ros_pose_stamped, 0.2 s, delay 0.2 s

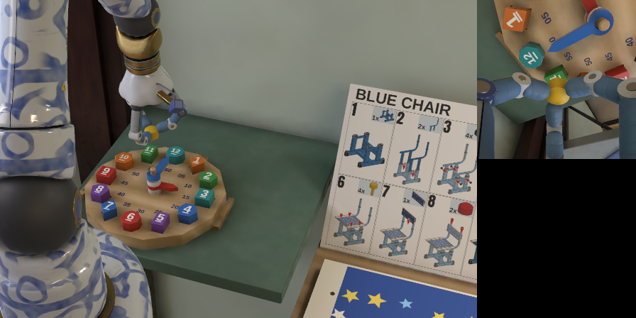R 502 47 98, 9 1 -100, -46 89 -3, 18, tips 0 -16 131, 16 9 133, -15 6 132. Base. Camera -544 -453 935, 75 24 -62, 30 -95 0
pose: {position: {x: 0.5020, y: 0.0467, z: 0.0976}, orientation: {x: -0.238, y: 0.970, z: -0.006, w: 0.042}}
gripper: {position: 0.0180}
thumb: {thumb_x: 0.0000, thumb_y: -0.0164, thumb_z: 0.1313}
index: {index_x: 0.0163, index_y: 0.0088, index_z: 0.1328}
middle: {middle_x: -0.0150, middle_y: 0.0056, middle_z: 0.1318}
base: {forward: 0.0000, left: 0.0000, turn_left: 0.000}

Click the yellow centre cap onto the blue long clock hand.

pose: {position: {x: 0.4381, y: 0.0192, z: 0.0965}, orientation: {x: -0.236, y: 0.971, z: -0.004, w: 0.038}}
gripper: {position: 0.0035}
thumb: {thumb_x: 0.0000, thumb_y: -0.0055, thumb_z: 0.1242}
index: {index_x: -0.0041, index_y: -0.0021, index_z: 0.1169}
middle: {middle_x: 0.0042, middle_y: -0.0020, middle_z: 0.1173}
